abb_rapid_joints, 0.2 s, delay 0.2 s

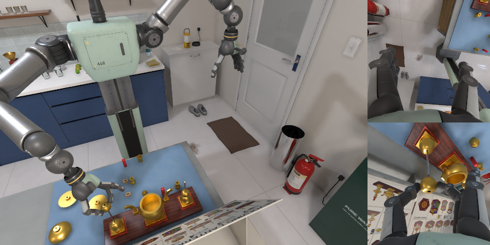R joints 78 43 -94 79 -50 -3 -7, 682 -213 228, 34 30 -89, -65 76 1, 32, tips 0 -25 145, 23 86 142, 0 24 146, -23 78 145. L joints -12 137 5 104 -66 41 -149, 456 471 517, 0 0 -100, 0 -100 0, 126, tips 0 76 145, 23 -74 147, 0 -74 147, -23 -74 147. Torso joints 917. Base. Camera 1144 -89 906, -71 33 -63, 45 89 -3
T_ROB_R: MoveAbsJ [78.1,43.0,-93.5,79.3,-50.0,-3.5,-6.6], vmax, fine, tool0;
T_ROB_R: g_MoveTo 31.7;
T_ROB_R: Set_thumb [0.0,-25.4,144.5];
T_ROB_R: Set_index [23.0,85.6,142.2];
T_ROB_R: Set_middle [0.0,24.0,146.2];
T_ROB_R: Set_ring [-23.0,77.8,144.8];
T_ROB_L: MoveAbsJ [-11.9,136.9,5.4,103.8,-65.5,41.3,-149.4], vmax, fine, tool0;
T_ROB_L: g_MoveTo 126.1;
T_ROB_L: Set_thumb [0.0,75.7,144.9];
T_ROB_L: Set_index [23.0,-74.1,146.5];
T_ROB_L: Set_middle [0.0,-74.1,146.5];
T_ROB_L: Set_ring [-23.0,-74.1,146.5];
Set_torso [917.4];
Set_base [0.0,0.0,0.0];

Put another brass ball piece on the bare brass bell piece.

T_ROB_R: MoveAbsJ [77.5,42.8,-93.7,79.1,-49.3,-3.7,-6.9], vmax, fine, tool0;
T_ROB_R: g_MoveTo 16.8;
T_ROB_R: Set_thumb [0.0,-9.7,139.6];
T_ROB_R: Set_index [23.0,88.1,139.9];
T_ROB_R: Set_middle [0.0,0.2,137.4];
Set_base [0.0,-0.1,0.0];
